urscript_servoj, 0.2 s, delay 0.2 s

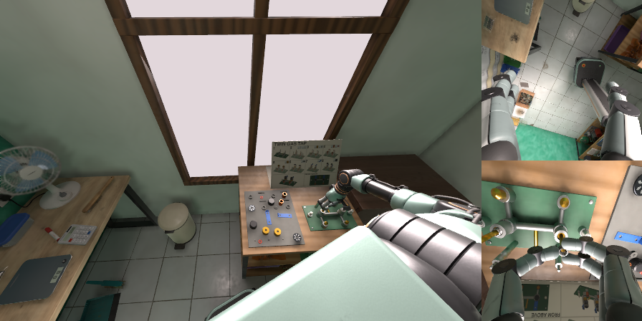R joints -25 64 77 75 -60 -93, 295 -603 107, 1 7 -100, 22 97 7, 2, tips 0 -12 129, 12 8 131, -12 7 131. L joints 25 82 114 -87 115 -63, 389 452 521, 1 -1 -100, 0 -100 1, 126, tips 0 75 145, 12 -74 147, -12 -74 147. Torso joints 899. Base. Head -26 46. Camera 125 -35 862, 63 -30 -72, -43 -90 0
servoj([-0.4337, 1.1184, 1.3369, 1.3069, -1.0542, -1.6250]) # right
rq_move(251) # right
set_thumb([0.000, -0.012, 0.129]) # right
set_index([0.012, 0.008, 0.131]) # right
set_middle([-0.012, 0.007, 0.131]) # right
servoj([0.4285, 1.4240, 1.9926, -1.5165, 2.0029, -1.1048]) # left
rq_move(0) # left
set_thumb([0.000, 0.075, 0.145]) # left
set_index([0.012, -0.074, 0.147]) # left
set_middle([-0.012, -0.074, 0.147]) # left
set_torso([0.899])
set_base([0.000, 0.000, 0.0000])
set_head([-0.4490, 0.8008])

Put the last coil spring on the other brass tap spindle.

servoj([-0.3633, 1.0373, 1.2714, 1.2346, -1.0822, -1.6686]) # right
rq_move(254) # right
set_thumb([0.000, -0.009, 0.128]) # right
set_index([0.012, 0.006, 0.130]) # right
set_middle([-0.012, 0.006, 0.130]) # right
servoj([0.4302, 1.4213, 1.9925, -1.5182, 2.0055, -1.1045]) # left
